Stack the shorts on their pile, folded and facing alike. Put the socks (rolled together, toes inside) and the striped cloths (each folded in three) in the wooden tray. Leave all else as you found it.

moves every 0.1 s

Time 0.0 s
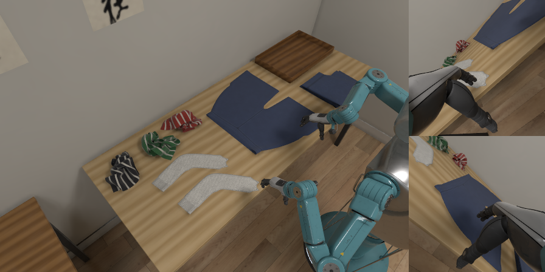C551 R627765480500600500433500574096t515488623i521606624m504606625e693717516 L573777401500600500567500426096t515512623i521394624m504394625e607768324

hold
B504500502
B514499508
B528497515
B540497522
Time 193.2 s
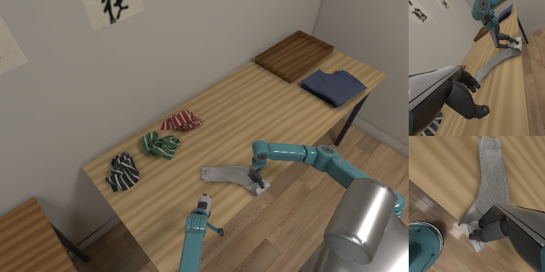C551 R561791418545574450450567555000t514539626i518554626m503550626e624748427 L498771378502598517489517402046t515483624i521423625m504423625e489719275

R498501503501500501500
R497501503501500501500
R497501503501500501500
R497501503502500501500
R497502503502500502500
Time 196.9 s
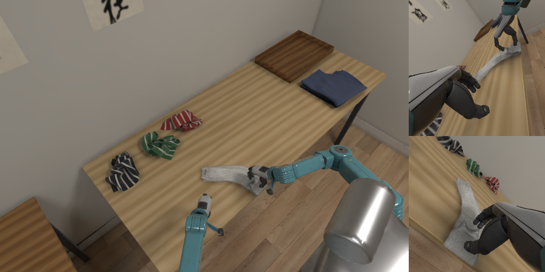C551 R556789423495600505433493574046t515517624i521577626m504577625e642753431 L498771378502598517489518402046t515483624i521423625m504423625e489719275

R501486499505500505500t500498500i500502500m500502500
R501487499505500504500t500498500m500502500
R500492499503500502500
R500498500501500501500
hold
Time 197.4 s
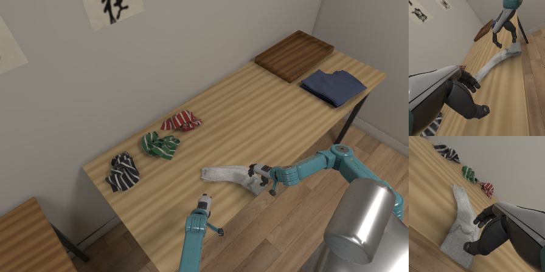C551 R556785423490599510433486573049t515515624i521579626m504579625e643752432 L498771378502598517489517402046t515483624i521423625m504423625e489719275

hold
hold
R503502496505500504500
R507505492509500508500t500501500m500499500
R509506490511500510500
R508506490511500510500m501500500e510510496
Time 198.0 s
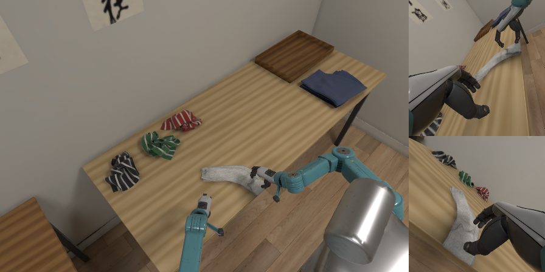C551 R558786421481596520435472571049t515515624i521579626m504579625e647756431 L498771378502598517489518402046t515483624i521423625m504423625e489719275

R508506491511500509500i500499500m500499500e509510496
R508506491512500509500t500501500e509512494
R508507490512500510500e509514493
R508507490511500510500e508514493
R508507491511500510500i500499500m500499500e508514492
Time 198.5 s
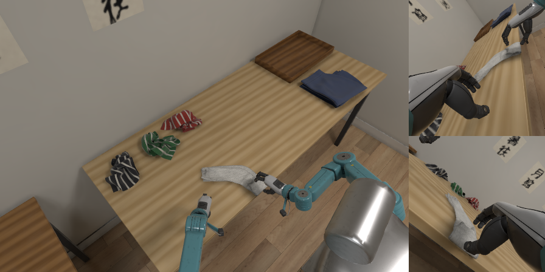C551 R562789417464585539443447563047t515516624i521578626m504578625e651762428 L498771378502598517489517402046t515483624i521423625m504423625e489719275

R508506492511500510500e507513492
R506507494510500509500
R502509497508500507500
R500509499507500506500
R500508500508500506500
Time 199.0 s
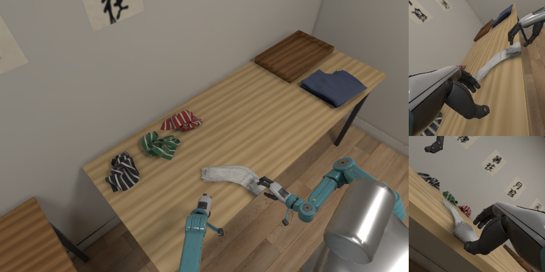C551 R563792415453571552452430552046t515516624i521577626m504577625e654768424 L498771378502598517489517402046t515483624i521423625m504423625e489719275

R501509500508500507500
R500509499507500507500t500499500i500501500m500501500
R500509499507500507500
R500508500507500506500t500502500i500499500m500499500
R500506501505500504500t500504500i500496500
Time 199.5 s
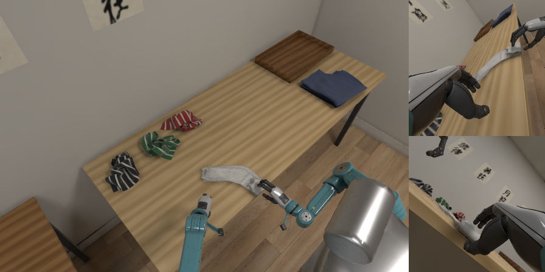C551 R563796415445557561462418542047t515516624i521578626m504578625e655772421 L498771378502598517489517402046t515483624i521423625m504423625e489719275

R499503501t500502500i500497500m500498500
R498502501t500502500
R498501502t500508499i500495499m500497499e497497502
R499501502t500503500i500497500m500496500
R499500502t500504500i500496500m500498500
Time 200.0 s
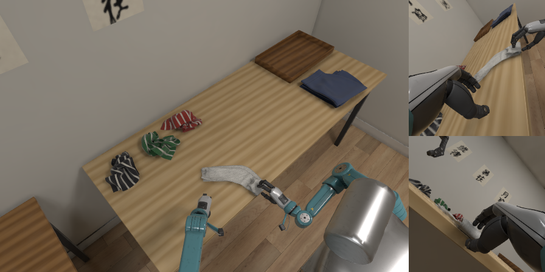C551 R563797416444555562463416541035t516523624i521572625m504574625e654772421 L498771378502598517489518402046t515483624i521423625m504423625e489719275

R499500502496500497500t500499500i500499500
R498498502492500493500t500503500i500496500m500496500
R498496502491500491500
R499496501491500491500t500503500i500496500m500496500
R499497502490500492500t499503500m500496500
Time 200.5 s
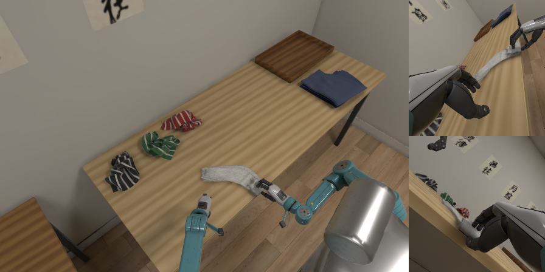C551 R562797416451568555454427550028t516525624i521567625m504569625e654770423 L498771378502598517489517402046t515483624i521423625m504423625e489719275

R499497502491500493500t500503500i500497500m500499500
R499497501494500495500t501511498i499493498m500497499
R498498501497500497500t502518495i499488496m500494498
Rt501517495i499488496e496495503
R499499501499500499500i500492498m500495499
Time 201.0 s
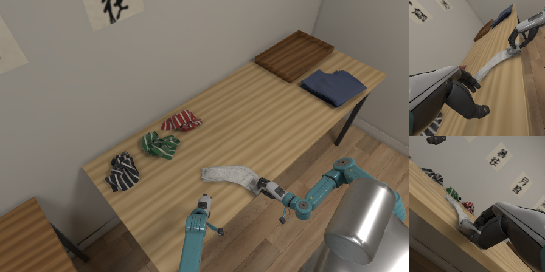C551 R562796417457577548448436557006t516539621i520558623m504563623e653767424 L498771378502598517489517402046t515483624i521423625m504423625e489719275

R499498501498500499500t500507498i500494499m500496500
R499498502t501508498i500493499
Rt501509497i500492498m500497499
Rt501510496i500491497m500496499
Rt501510497
Rt500509497i499492497
R500500500500500499500t500508498i499493498m500498500
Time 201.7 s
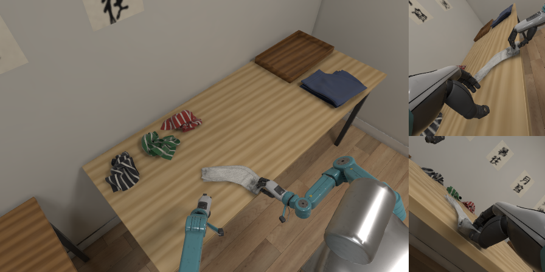C551 R561795417457578546448437558003t516540622i521557624m504558623e653766425 L498771378502598517489517402046t515483624i521423625m504423625e489719275

Rt500506498
Rt500504499i500495499m500499500
Rt500503499m500499500
Rt500501500i500497499m500500501
Rt499500500
Rt499499500i500499500
Rt499499501
Rt500499501
Rm500501500
Rm501500500
Rm500499500
Rm500499500
hold
Ri500500501
Rt500502500m500498500
Rt500505498i500498499
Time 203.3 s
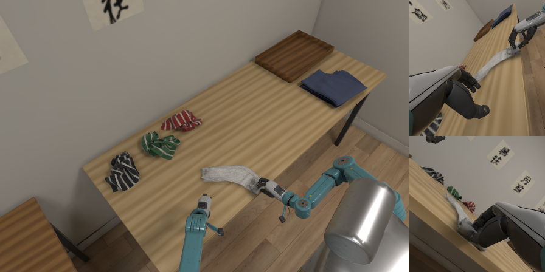C551 R561795417458578546447438558006t516536624i521556626m504557625e653766425 L498771378502598517489517402046t515483624i521423625m504423625e489719275

Rt501512496i500493497m500496498
Rt501513496i499492497m500496498
Rt501513496i499492497m500496498
Rt501517494i499489496m500495498
Ri500488495
R501497499498500499500t502517493
R502494498497500498500m501494498
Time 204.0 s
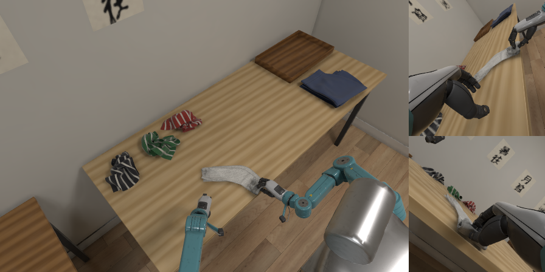C551 R562795417459579545447439559001t516539624i522556625m504556625e653765425 L498771378502598517489517402046t515483624i521423625m504423625e489719275

R502492497496500497500i498488495
R502491497496500496500t501517493
R502491497496500496500
R503491497496500496500
R503491497495500495500
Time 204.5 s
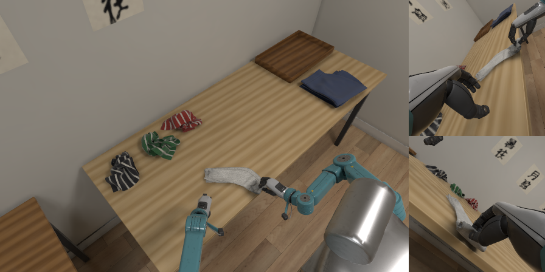C551 R563790415464585539443447563001t515539624i520556625m505555625e652763427 L498771378502598517489517402046t515483624i521423625m504423625e489719275

R503491496493500494500
R503491496493500494500
R504492496493500493500
R504492497492500493500
R503491496492500493500
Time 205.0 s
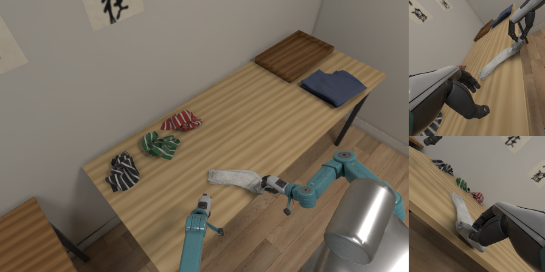C551 R566786413475593527437463569001t515539624i520556625m505555625e650760429 L498771378502598517489517402046t515483624i521423625m504423625e489719275

R503492496492500493500
R502492497492500493500
R499494501491501492500e492489505
R496497504490501491500
R494497507489500490500
